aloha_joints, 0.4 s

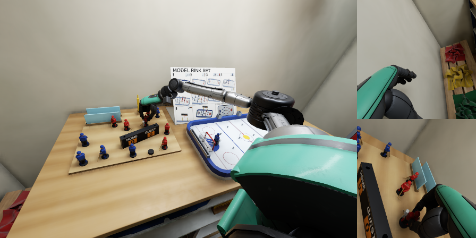R joints 89 73 -87 84 115 -44 -39, 588 -365 64, 14 10 -99, 79 60 17, 3, tips 16 34 124, 16 60 125, 7 45 63, -10 43 56, -22 42 51. L joints -35 61 86 126 89 -97 7, 314 463 233, 0 0 -100, -100 0 0, 96, tips 15 12 123, 21 -106 124, 4 -106 125, -13 -107 122, -28 -104 102. Torso joints 230. Base. Head -46 29. Camera 126 -65 439, 54 -63 -56, -71 -70 10
[-0.610, 1.060, 1.507, 2.208, 1.556, -1.692, 0.129, 1.00, 0.015, 0.012, 0.123, 0.021, -0.106, 0.124, 0.004, -0.106, 0.125, -0.013, -0.107, 0.122, -0.028, -0.104, 0.102, 1.561, 1.277, -1.516, 1.472, 2.002, -0.772, -0.672, 0.03, 0.016, 0.034, 0.124, 0.016, 0.060, 0.125, 0.007, 0.045, 0.063, -0.010, 0.043, 0.056, -0.022, 0.042, 0.051, 0.230, 0.000, 0.000, 0.000, -0.799, 0.501]

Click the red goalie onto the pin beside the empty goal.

[-0.610, 1.060, 1.507, 2.208, 1.556, -1.692, 0.129, 1.00, 0.015, 0.012, 0.123, 0.021, -0.106, 0.124, 0.004, -0.106, 0.125, -0.013, -0.107, 0.122, -0.028, -0.104, 0.102, 1.539, 1.274, -1.517, 1.467, 2.010, -0.754, -0.688, 0.00, 0.017, 0.039, 0.122, 0.017, 0.054, 0.123, 0.007, 0.044, 0.065, -0.010, 0.043, 0.057, -0.021, 0.041, 0.052, 0.230, 0.000, 0.000, 0.000, -0.796, 0.500]
